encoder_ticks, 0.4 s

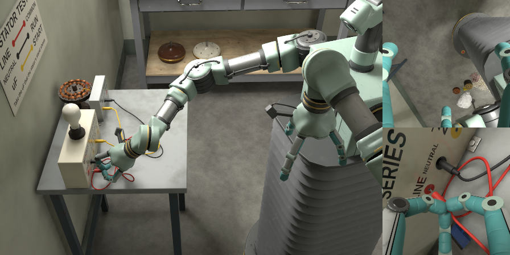R joints 76 19 -94 60 56 -74 -77, 763 -207 50, 66 -27 -70, -65 26 -71, 2, tips 0 -8 130, 9 3 133, -10 3 132. L joints 130 49 -79 118 -101 143 -66, 307 230 426, 0 0 -100, 0 -100 0, 142, tips 0 82 147, 71 -41 147, -71 -41 147. Torso joints 351. Base. Camera 737 810 1160, -20 -70 -69, -96 29 -2
2912,2261,984,2732,2683,1211,1168,2,0,-8,130,9,3,133,-10,3,132,3528,2610,1145,3393,895,3675,1294,142,0,82,147,71,-41,147,-71,-41,147,351,0,0,2048

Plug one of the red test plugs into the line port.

2907,2234,984,2664,2678,1254,1128,0,0,-6,130,0,0,127,-2,1,127,3528,2610,1145,3393,895,3675,1294,142,0,82,147,71,-41,147,-71,-41,147,351,0,0,2048
